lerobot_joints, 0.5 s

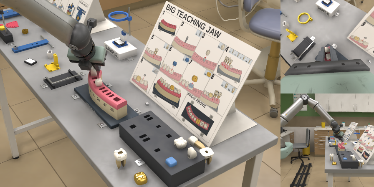R joints -27 39 -22 100 78 33 83, 658 190 90, 43 43 -80, 70 -71 -1, 16. Torso joints 536. Camera 112 -910 809, 46 69 -56, 83 -55 0
{"j1.pos": -26.6, "j2.pos": 39.0, "j3.pos": -22.1, "j4.pos": 100.2, "j5.pos": 78.2, "j6.pos": 33.1, "j7.pos": 83.2, "grip.pos": 15, "t1.pos": 535.5}

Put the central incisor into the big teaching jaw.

{"j1.pos": -26.2, "j2.pos": 39.3, "j3.pos": -21.5, "j4.pos": 100.4, "j5.pos": 79.3, "j6.pos": 32.7, "j7.pos": 81.8, "grip.pos": 25, "t1.pos": 535.4}
